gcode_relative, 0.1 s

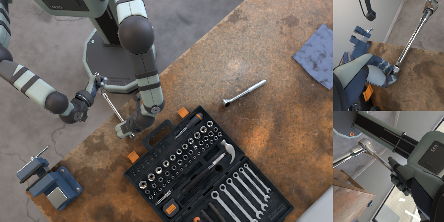R 372 160 91, -28 84 -46, -91 -39 -15, 0, tips 54 81 66, 19 37 49, 4 36 44, -10 35 39. L 540 216 16, 2 6 -100, -42 91 4, 15, tips 13 -26 104, 18 -55 105, 2 -53 105, -11 -50 102. Camera 568 378 984, -11 -1 -99, -6 100 0

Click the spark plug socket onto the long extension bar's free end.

T1 G91 G1 X1.6 Y0.9 Z0.3
T2 G91 G1 X0.0 Y0.0 Z0.0 A0.0 B0.0 C0.0 S0.5
